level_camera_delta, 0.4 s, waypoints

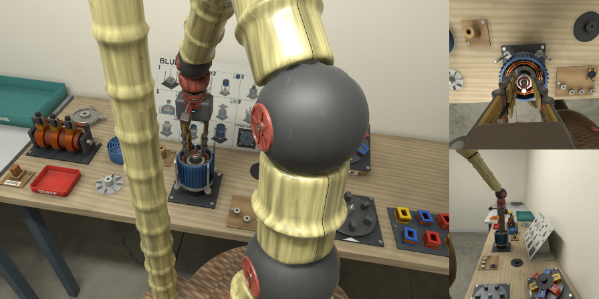R -59 645 730, 0 100 0, 99 0 -16, 30. Base. Camera 1614, 3 66 75, 100 -4 0

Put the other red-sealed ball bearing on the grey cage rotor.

R500512500500499500489 B500500500
